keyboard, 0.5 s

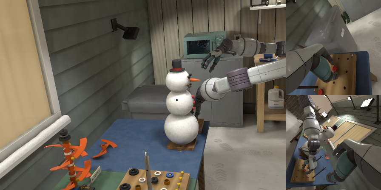R 423 559 2143, -53 83 -17, -55 -49 -67, 78, tips 21 9 153, 30 107 154, 6 107 154. L 270 885 1995, -21 97 -8, 38 0 -93, 17, tips 21 -32 154, 23 -85 155, 9 -54 93. Base. Camera 914, -3 32 95, 99 10 0

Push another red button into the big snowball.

R> x1 L> f5 x5 thumb 0 -5 0 index 1 6 0
